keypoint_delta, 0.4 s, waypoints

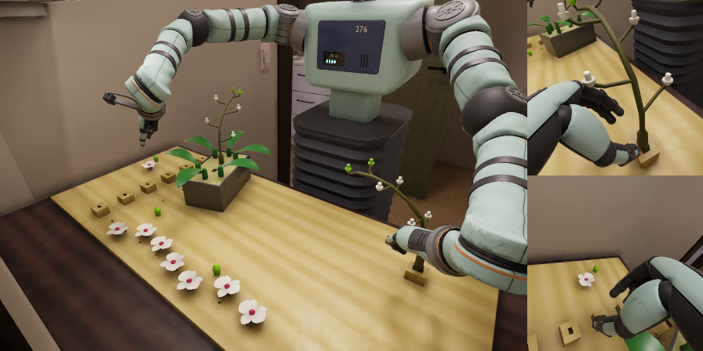R -325 290 732, -38 92 4, 1 -4 100, 17, tips 13 19 105, 12 61 105, 6 36 62. L 264 377 380, 43 81 39, 72 -6 -69, 37, tips 13 -14 104, 20 -64 106, 5 -64 105. Base. Camera 474, -1 49 87, 100 3 0

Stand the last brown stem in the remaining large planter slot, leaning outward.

R500500500501500495501499504t500500500i500500500m500500500 L518533520496500503503499497t500501500m500500500
